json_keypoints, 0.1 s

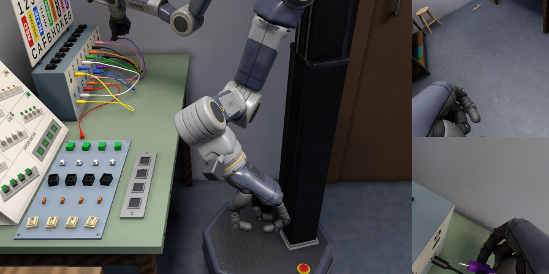R 469 -612 909, 25 8 -97, -26 -96 -14, 1, tips 15 34 106, 19 56 108, 7 45 63, -10 44 55, -22 42 51. L 260 537 956, 13 20 -97, 95 -29 7, 10, tips 18 -29 106, 18 -65 107, 6 -43 74, -10 -40 66, -22 -39 59. Base. Camera 445 1000 1531, -17 -79 -58, -97 23 -4
{"right": {"points": [439.4, -621.1, 1025.4, 471.6, -601.7, 910.9, 466.2, -621.7, 907.9], "thumb": [14.8, 34.3, 106.4], "index": [19.4, 55.6, 108.4], "middle": [6.6, 44.9, 62.6], "ring": [-10.4, 43.5, 55.4], "little": [-22.0, 42.0, 50.9]}, "left": {"points": [244.2, 513.9, 1072.2, 274.3, 533.0, 956.6, 245.9, 541.7, 954.5], "thumb": [17.5, -29.1, 105.9], "index": [17.6, -64.6, 107.5], "middle": [6.5, -43.1, 73.8], "ring": [-9.8, -40.5, 65.9], "little": [-21.7, -39.2, 59.2]}, "base": [0.0, 0.0, 0.000]}

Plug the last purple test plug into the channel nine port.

{"right": {"points": [440.3, -620.9, 1025.6, 472.7, -602.7, 911.1, 467.1, -621.7, 908.2], "thumb": [15.9, 41.3, 102.4], "index": [20.6, 46.3, 103.2], "middle": [6.6, 45.0, 62.6], "ring": [-10.6, 43.8, 54.9], "little": [-21.4, 41.2, 51.4]}, "left": {"points": [244.6, 514.0, 1072.2, 274.8, 532.9, 956.6, 246.2, 541.7, 954.5], "thumb": [17.6, -29.0, 105.9], "index": [17.5, -64.4, 107.4], "middle": [6.5, -43.2, 74.0], "ring": [-9.8, -40.3, 65.6], "little": [-21.2, -39.1, 58.5]}, "base": [0.1, 0.0, 0.000]}
